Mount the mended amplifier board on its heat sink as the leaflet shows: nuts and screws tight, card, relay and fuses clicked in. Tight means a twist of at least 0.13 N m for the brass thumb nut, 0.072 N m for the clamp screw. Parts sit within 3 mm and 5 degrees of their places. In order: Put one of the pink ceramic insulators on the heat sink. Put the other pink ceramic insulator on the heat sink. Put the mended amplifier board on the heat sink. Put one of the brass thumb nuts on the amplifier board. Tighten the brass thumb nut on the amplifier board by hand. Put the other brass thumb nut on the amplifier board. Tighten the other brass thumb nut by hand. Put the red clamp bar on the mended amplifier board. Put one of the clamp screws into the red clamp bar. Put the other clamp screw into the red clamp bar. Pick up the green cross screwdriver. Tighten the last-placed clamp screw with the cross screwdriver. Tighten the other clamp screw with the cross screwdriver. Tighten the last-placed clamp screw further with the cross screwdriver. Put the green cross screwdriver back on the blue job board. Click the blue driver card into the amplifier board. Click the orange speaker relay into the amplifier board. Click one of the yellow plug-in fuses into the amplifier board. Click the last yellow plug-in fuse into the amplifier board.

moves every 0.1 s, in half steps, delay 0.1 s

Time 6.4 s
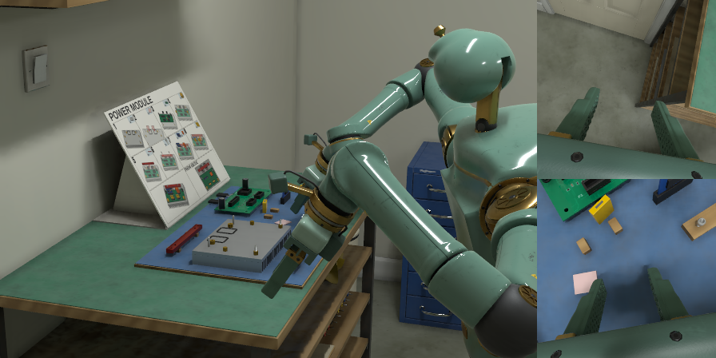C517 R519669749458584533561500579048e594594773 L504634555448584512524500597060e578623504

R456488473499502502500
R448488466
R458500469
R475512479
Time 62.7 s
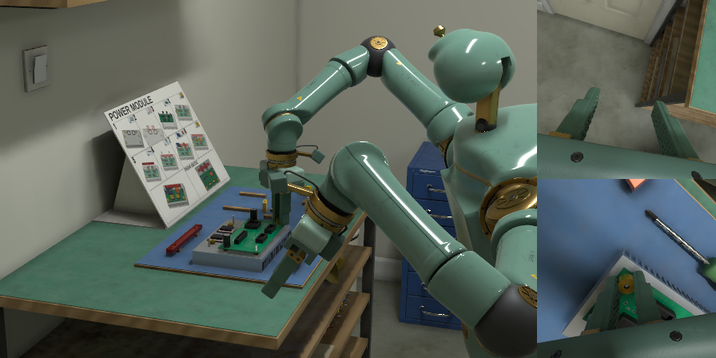C517 R508665713501600501554500416017e561578751 L504635555448584513524500597060e578623504

R500500500500500500510
R500500500500500500508
hold
hold
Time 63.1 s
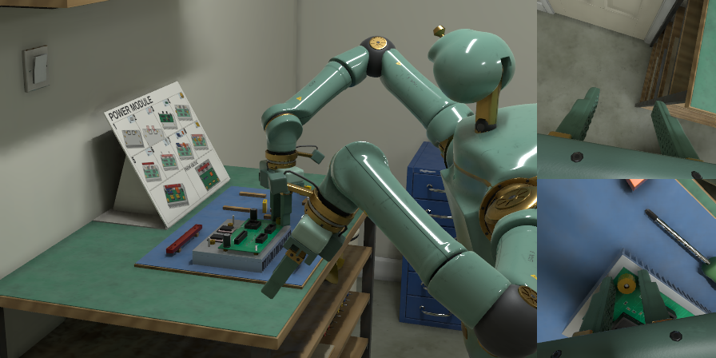C517 R508665713501600501554500416025e561578750 L504635555448584513524500597060e578623504

R500498500500476500500
R500500500500436500500
R502500501500406500500
R502500501498394499500
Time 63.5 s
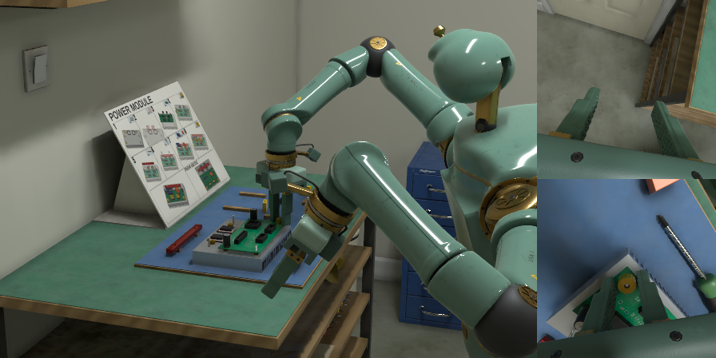C517 R508665713501600501582500443025e561579751 L504635555448584513524500597060e578623504

R500498500498394499500
R500498500499394502500e501510509
R500498500499394502500
R502500501500396500500
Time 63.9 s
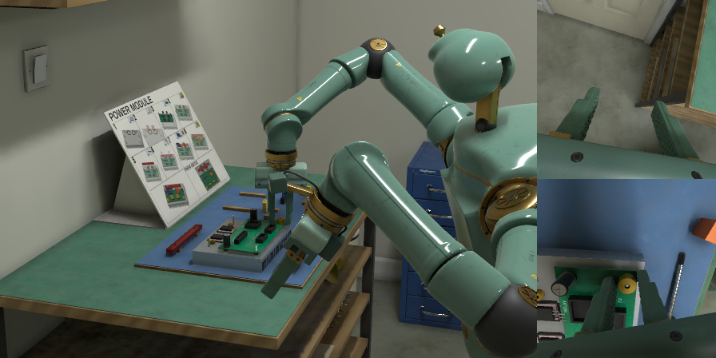C517 R508665713501600499596500527025e561580752 L504635555448584513524500597060e578623504

R500500500500394500500
R500500500499394502500
R502498501499394502500e503506505
R502498501500396500500
